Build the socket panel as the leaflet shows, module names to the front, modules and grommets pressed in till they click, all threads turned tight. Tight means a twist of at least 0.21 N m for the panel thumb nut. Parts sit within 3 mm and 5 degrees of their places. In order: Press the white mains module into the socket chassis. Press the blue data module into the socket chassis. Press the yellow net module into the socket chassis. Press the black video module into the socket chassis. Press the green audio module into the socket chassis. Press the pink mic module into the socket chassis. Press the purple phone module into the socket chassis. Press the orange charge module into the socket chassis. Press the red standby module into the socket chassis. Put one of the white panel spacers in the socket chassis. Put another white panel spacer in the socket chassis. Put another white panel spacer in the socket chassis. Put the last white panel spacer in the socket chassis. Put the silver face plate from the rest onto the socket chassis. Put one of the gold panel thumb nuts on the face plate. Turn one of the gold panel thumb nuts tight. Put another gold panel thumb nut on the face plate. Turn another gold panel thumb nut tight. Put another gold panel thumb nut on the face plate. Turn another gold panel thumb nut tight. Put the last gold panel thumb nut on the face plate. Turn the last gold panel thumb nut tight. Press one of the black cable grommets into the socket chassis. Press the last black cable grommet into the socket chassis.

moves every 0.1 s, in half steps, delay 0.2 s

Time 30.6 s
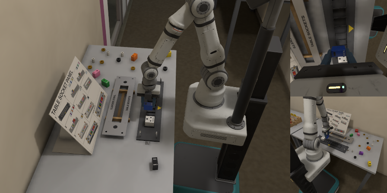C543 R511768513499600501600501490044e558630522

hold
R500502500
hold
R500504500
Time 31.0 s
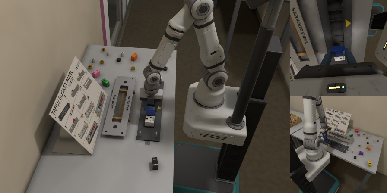C543 R512769511499600500600501491044e557630522

R500516498
R500528498
R500536500
R500536500
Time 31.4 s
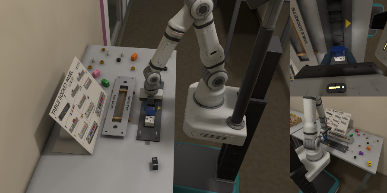C543 R512771510499600500600501491044e554631521

R500532500
R500528500
R500524500
R500524500
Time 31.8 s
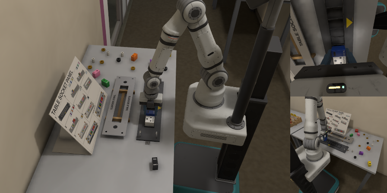C543 R512778510499600500600501491044e547634519

R500526500
R500530500
hold
hold
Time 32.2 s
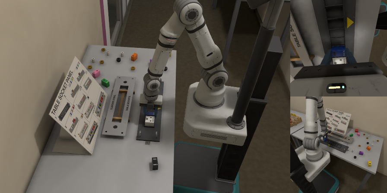C543 R512780510499600500600501491044e545635519

R500512500
R500504500
R500502500
hold
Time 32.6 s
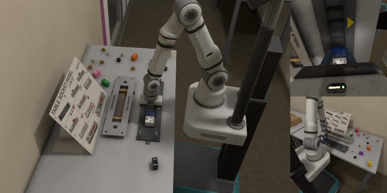C543 R512780510499600500600501491044e545635519

hold
R500502500500498500513
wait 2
R500500500500500500500
hold
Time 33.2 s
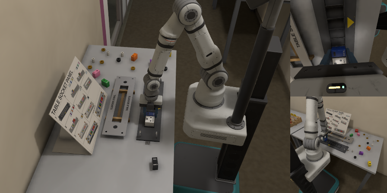C543 R512780510499600500600501491056e545635519

R500502500
R500494500
R500478500
R502460504
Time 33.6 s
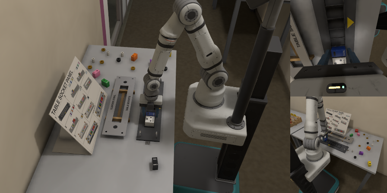C543 R512779510499600500600501491057e546635519

R503450512500498500500
R507454539500494500500
R517466577500492500500
R523480610500492500507
